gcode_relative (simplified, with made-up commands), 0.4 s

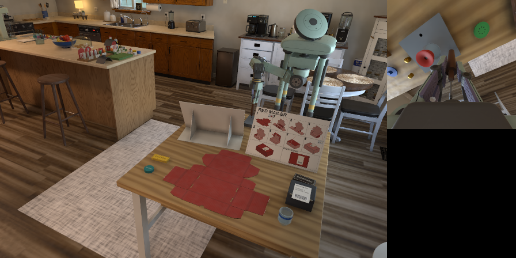R 562 -246 168, 0 0 -100, -47 -88 0, 20. Base. Camera 2434 225 927, -78 -41 -48, -47 88 2

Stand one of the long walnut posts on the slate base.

G91 G1 X-1.0 Y0.6 Z-9.0 A0.0 B0.0 C0.0 S10.1
